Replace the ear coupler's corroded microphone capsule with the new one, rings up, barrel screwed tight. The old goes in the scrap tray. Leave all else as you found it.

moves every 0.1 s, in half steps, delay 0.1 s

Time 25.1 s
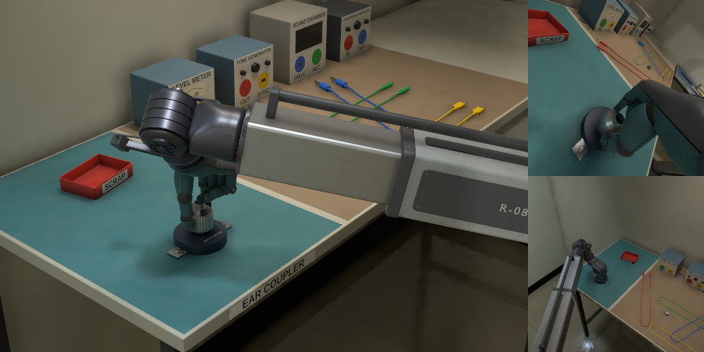C528 R474662527500600500538500593023t515517622i516575623m506537587r491532578l482532570e492616497

Rt500496500i500497500
Rt500501499l501500500
Rt501510498i501489499m500498496r500499496l501499497
Rt502518496i502482497l502499496
R499500501500474500500t502518496m500498496r500499496
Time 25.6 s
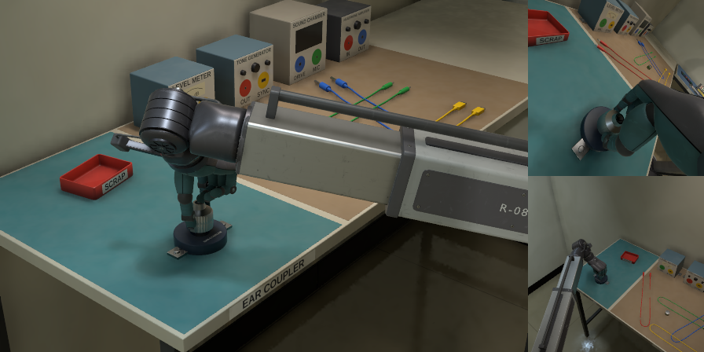C528 R474662527500600500538500593019t515519622i516571623m506536585r492531576l482532569e492616497

R499500501500434500500t501517496m500498496r500499496l502500496
R499498501500408500500t501510498i501490498m500498496r500499496l501499496
R499498501500398500500t500508499i500492499m500499496r500499496l501499496
R499496501501398501500t500510498i501489498m501499496r500499496l501499496
R499496501500398503500t500513497i502487498m501499496r500499496l501500497
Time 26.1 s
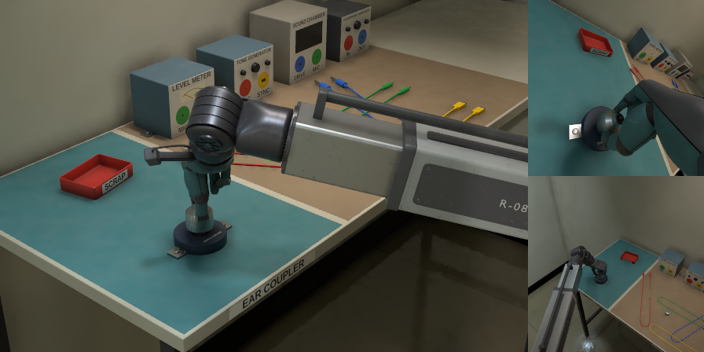C528 R474662527501600500472501596018t516520622i515572623m506533579r492530571l483530562e507616497

R499496501499398501500t500515497i502485498m500499496r500499496l501500497
R500494500499396501500t500517496i502483497m500499496r500499496
R500496500500400503500t501519495i502481496m500499496r500500496l500501498
R499498501500398503500t501519495i502480496m500500497r500500496
R499498501499396501500m500500497l500501499
